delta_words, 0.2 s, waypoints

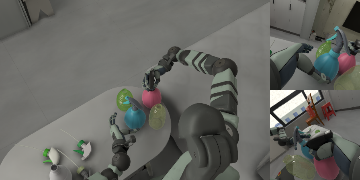R 78 1062 686, -9 22 -97, -98 17 13, 1, tips 16 32 101, 20 40 102, 5 52 103, -8 35 51. L -27 1105 548, 53 37 76, 82 0 -57, 81, tips 13 20 98, 18 -98 99, 4 -99 100, -10 -99 97. Camera 1624, 1 84 54, 100 -1 0

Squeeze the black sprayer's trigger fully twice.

R left 2 tipaway 0 close 1t501530483i495485493m500485493r500501498 L right 0t500500500i500499500m500500501r500500500
